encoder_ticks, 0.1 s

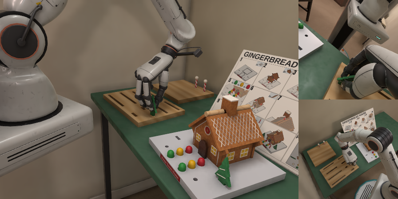R joints 13 37 100 -25 96 156, 471 -98 841, 0 0 -100, -94 34 0, 3, tips 21 53 176, 34 77 178, 8 78 177, -14 58 82, -30 58 75. Torso joints 523. Base. Camera -176 -561 1181, 75 55 -37, 60 -80 3
2195,2466,3181,1769,3141,3819,3,21,53,176,34,77,178,8,78,177,-14,58,82,-30,58,75,523,0,0,2048

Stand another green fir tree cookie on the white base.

2204,2434,3180,1742,3190,3798,0,23,67,172,32,71,176,8,72,175,-14,59,81,-30,59,73,523,0,0,2048
